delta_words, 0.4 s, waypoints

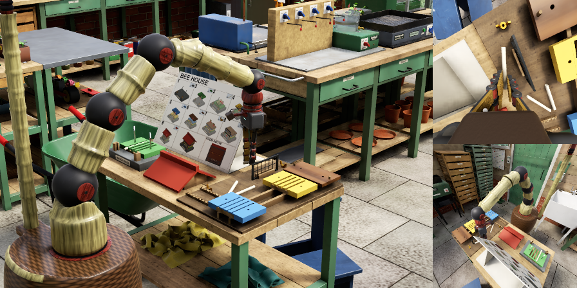R 116 891 2121, -1 100 0, 34 0 -94, 8. Base. Camera 952, 0 37 93, 100 1 0

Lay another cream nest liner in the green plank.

R left 152 up 76 near 16 ccw 7 tipleft 1 close 2 B500500500
